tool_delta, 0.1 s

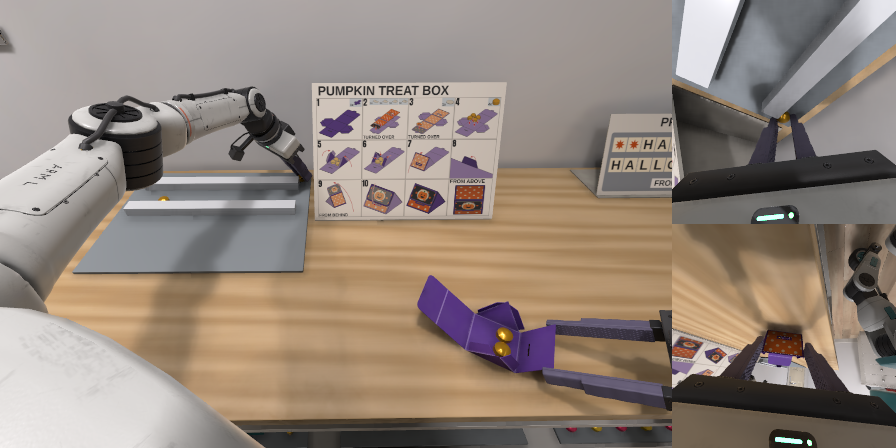R 328 455 211, -71 58 40, -49 0 -87, 75. L -90 474 708, 35 87 36, -72 0 69, 23. Base. Head 31 43. Camera 499, 0 68 73, 100 0 0

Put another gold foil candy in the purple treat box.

R500500500500500500495 L497501493500500500497 B500500500 E500500
